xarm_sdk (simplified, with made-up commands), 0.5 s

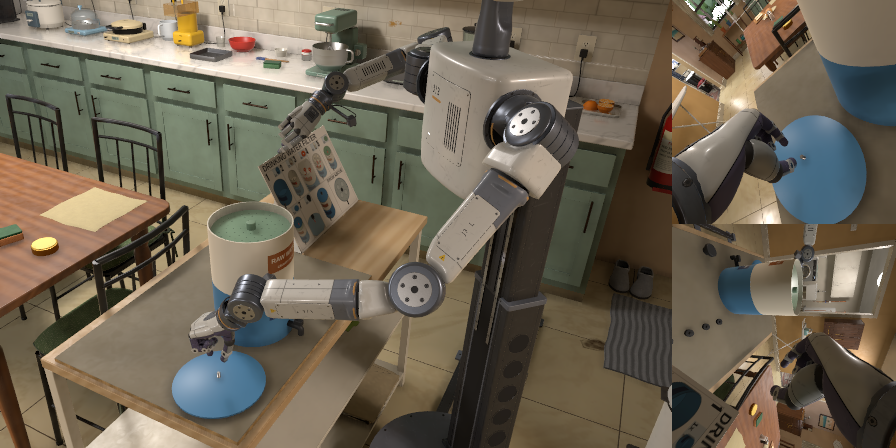R 357 -481 1159, 63 -31 -71, 45 90 0, 19, tips 14 23 124, 15 70 126, 7 44 74, -10 41 66, -21 39 59. L 638 30 907, 0 0 -100, -70 71 0, 11, tips 15 -29 124, 15 -65 125, 6 -44 75, -10 -40 66, -21 -39 59. Base. Camera 722 1020 1776, -29 -82 -49, -95 32 3
right.set_servo_cartesian([357.3, -481.3, 1158.8, 179.9, 45.0, 153.5])
right.set_gripper_position(169)
right.move_thumb(14.4, 23.0, 124.5)
right.move_index(15.2, 70.3, 125.7)
right.move_middle(6.5, 43.7, 73.7)
right.move_ring(-9.9, 40.6, 65.9)
right.move_little(-21.5, 38.9, 59.3)
left.set_servo_cartesian([638.1, 30.4, 907.4, -179.8, -0.1, -135.3])
left.set_gripper_position(96)
left.move_thumb(15.1, -28.5, 124.5)
left.move_index(15.0, -65.1, 125.1)
left.move_middle(6.4, -43.6, 74.7)
left.move_ring(-9.7, -40.1, 66.5)
left.move_little(-21.0, -38.8, 59.2)
base.move(0.0, 0.0, 0.0)

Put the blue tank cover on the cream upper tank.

right.set_servo_cartesian([357.6, -482.1, 1158.8, 179.9, 45.0, 153.5])
right.set_gripper_position(168)
right.move_thumb(14.6, 22.7, 124.6)
right.move_index(15.1, 70.0, 125.7)
right.move_middle(6.4, 43.5, 73.4)
right.move_ring(-9.9, 40.7, 65.7)
right.move_little(-21.2, 38.9, 59.4)
left.set_servo_cartesian([638.2, 29.7, 884.4, -179.8, -0.1, -135.3])
left.set_gripper_position(99)
left.move_thumb(15.0, -28.7, 124.4)
left.move_index(14.8, -64.9, 125.1)
left.move_middle(7.0, -43.7, 74.3)
left.move_ring(-9.9, -40.2, 66.0)
left.move_little(-20.7, -38.8, 59.1)
base.move(0.0, 0.1, 0.0)
